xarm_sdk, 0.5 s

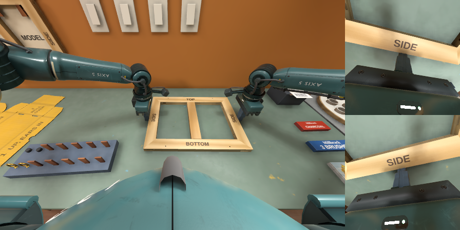R 458 -308 819, -1 -6 -100, 100 -1 -1, 0. L 459 117 819, 0 5 -100, -100 0 1, 0. Base. Head 0 47. Camera 109 0 1215, 68 0 -73, 0 -100 0
right.set_servo_cartesian([458.2, -307.6, 818.6, -179.6, 3.6, 89.2])
right.set_gripper_position(0)
left.set_servo_cartesian([459.3, 116.7, 818.6, 179.7, 2.8, -90.2])
left.set_gripper_position(0)
base.move(0.0, 0.0, 0.0)
head.move(0.0, 47.1)

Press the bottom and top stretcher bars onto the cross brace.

right.set_servo_cartesian([470.4, -301.2, 854.6, -180.6, 2.6, 89.2])
right.set_gripper_position(6)
left.set_servo_cartesian([445.7, 109.2, 854.6, 179.8, 2.3, -90.3])
left.set_gripper_position(2)
base.move(0.0, 0.1, 0.0)
